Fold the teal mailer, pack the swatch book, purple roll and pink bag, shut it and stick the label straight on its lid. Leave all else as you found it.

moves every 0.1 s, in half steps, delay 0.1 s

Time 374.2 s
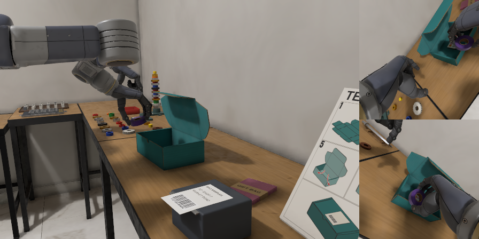C511 R462547506521597511586477546046t515518624i521579625m504579625r488573622l472575609e465488419 L449532551500600499400500504041t515492624i515415625m506457574r490460566l479461560e347476570

R561532530
R558534528499500502500
R542546520496500509500e494520517
R525556512494500515500
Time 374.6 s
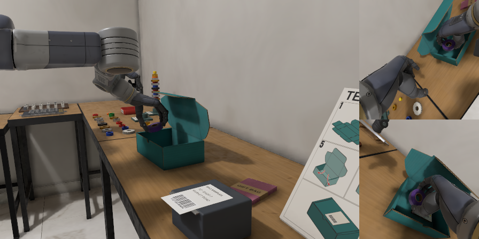C511 R476555513521597511586476546046t515518624i521579625m504579625r488573622l472575609e464492422 L449532551500600499400500504041t515492624i515415625m506457574r490460566l479461560e347476570

R515554506494500517500
R507546503492500514500
R504538500494500511500
R501536498496500509500
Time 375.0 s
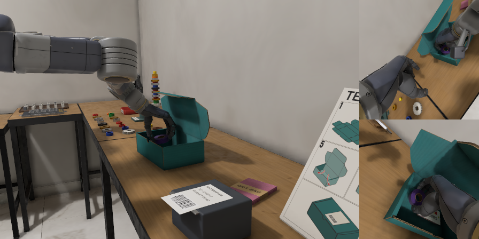C511 R480566515510599505588489547046t515518624i521579625m504579625r488573622l472575609e463497424 L449532551500600499400500504041t515492624i515415625m506457574r490460566l479461560e347476570

R499534497496500509500e494514511
R498532499496500509500
R499518497
R499506497
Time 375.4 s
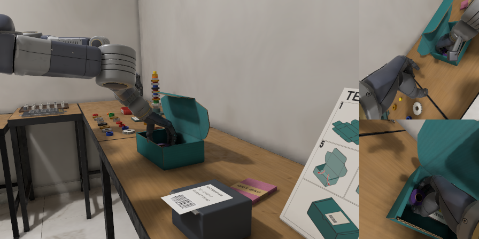C511 R480573515504600502588496547046t515518624i521579625m504579625r488573622l472575609e461500426 L449532551500600499400500504041t515492624i515415625m506457574r490460566l479461560e347476570

R499502497500500500500
Rt501521496m501491498
R499498497
hold
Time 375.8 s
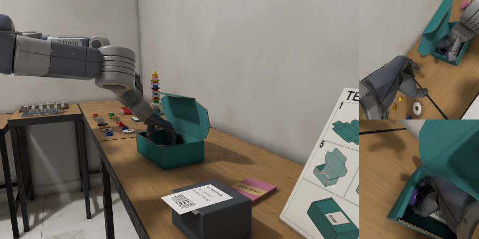C511 R480575516502600501588498547046t514518624i521579625m505579625r488573622l472575609e461501426 L449532551500600499400500504041t515492624i515415625m506457574r490460566l479461560e347476570

R499500497
hold
R499498497
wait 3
Ri499487498
Rt501510498i499494499m500496499
Rt500499500i500501500m500501500
Rt500498500i500502500m500502500r500502500l500502500
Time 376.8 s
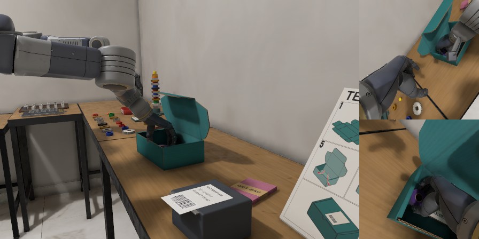C511 R480575515502600501588498547047t514517624i521579625m505579625r488573622l472575609e461501426 L449532551500600499400500504041t515492624i515415625m506457574r490460566l479461560e347476570

Rt500498500i500503500m500503500r500504500l500504500
Rt500497500i500503500m500504500r500505500l500505500
Rt500491500i500507500m500507500r500513500l500512500
Rt500492500i500504500m500504500r500511500
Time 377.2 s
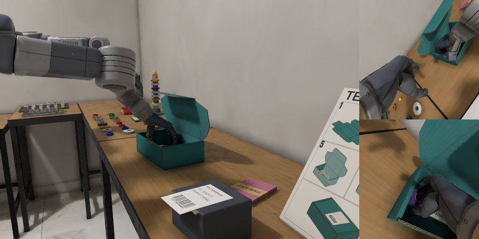C511 R480575515502600501588498547055t514513624i521583625m505583625r488577622l472580610e461501426 L449532551500600499400500504041t515492624i515415625m506457574r490460566l479461560e347476570

Rm499502500
Rt501499500
hold
hold
R499474497503500493500t500496500i500504500m500504500r500504500l500504498
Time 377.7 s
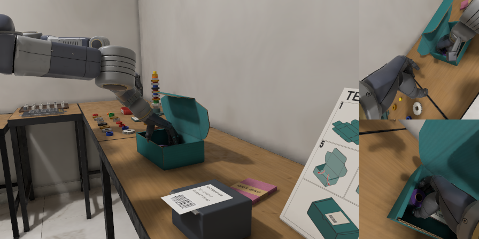C511 R480575515502600501588498547064t515507624i521587625m504587625r488587622l472589609e461501426 L449532551500600499400500504041t515492624i515415625m506457574r490460566l479461560e347476570

R497450497508500486500t500487500i500513500m500513500r500512500l501508497
R492432493509500482500t500485500i500516500m500518500r500516500l500513494
R483424489510500478500t500486499m500514500l500511495e510462485
R467424481510500480500i500505499r500507500e509458486
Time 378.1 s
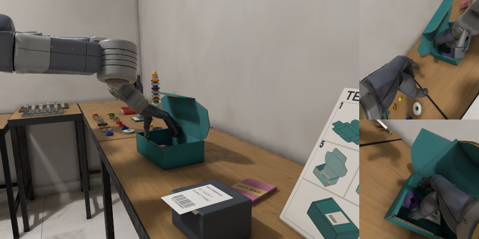C511 R479566515511599506588488547089t515495624i521600625m504599626r488599622l473596607e463497424 L449532551500600499400500504041t515492624i515415625m506457574r490460566l479461560e347476570

R449432472508500484500i500503499r500504500l499505497e508462486
R429440462e506470485
R419446450499502502500e506474485
R440458428497510507500e507478471 Le502498501
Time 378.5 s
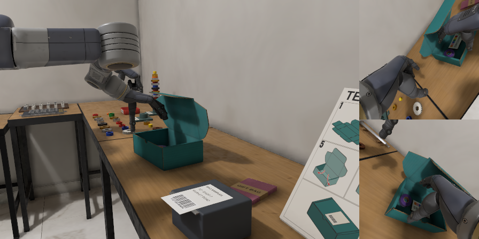C511 R467549508522597512585475545096t515488623i521606624m504606626r488607622l473601604e465489420 L449532551500600499400500504041t515492624i515415625m506457574r490460566l479461560e347476570

R474466405499522508500e513482449
R511476391499530508500e513488432 Le502502501
R535486385498536510500l499504498e512492417
R547490383500538511500e506496410 Le500506500
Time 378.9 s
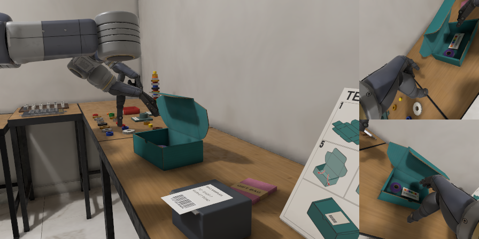C511 R464542488519598508593479530096t515488623i521606624m504606626r488607622l473601604e467484410 L449532551500600499400500504041t515492624i515415625m506457574r490460566l479461560e347475570

R548488386501538509500e500492404
R552494387500538506500e494498410
R560494392500538506500e488498412
R572506401501540509500e485504422
